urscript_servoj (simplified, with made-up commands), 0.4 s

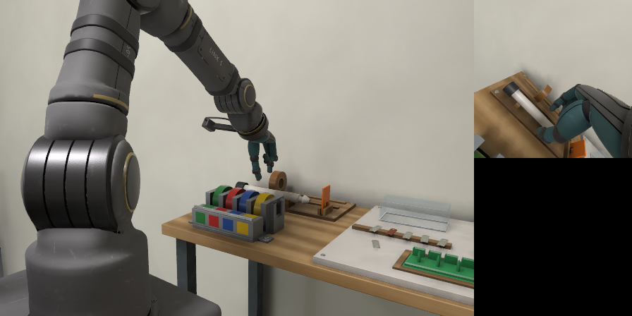R joints -39 23 -28 107 10 9 3, 567 124 80, 14 1 -99, 99 8 14, 22, tips 13 16 105, 13 63 106, 5 37 63. Torso joints 516. Base. Camera -190 -418 301, 76 62 -20, 63 -77 0
servoj([-0.6736, 0.3931, -0.4807, 1.8663, 0.1729, 0.1495, 0.0560])
rq_move(186)
set_thumb([0.013, 0.016, 0.105])
set_index([0.013, 0.063, 0.106])
set_middle([0.005, 0.037, 0.063])
set_torso([0.516])
set_base([0.000, 0.000, 0.0000])

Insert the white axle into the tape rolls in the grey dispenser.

servoj([-0.6905, 0.5024, -0.4782, 1.7873, 0.1962, 0.0614, 0.0900])
rq_move(192)
set_thumb([0.013, 0.017, 0.105])
set_index([0.013, 0.061, 0.106])
set_middle([0.005, 0.037, 0.062])
set_base([0.000, 0.000, 0.0001])
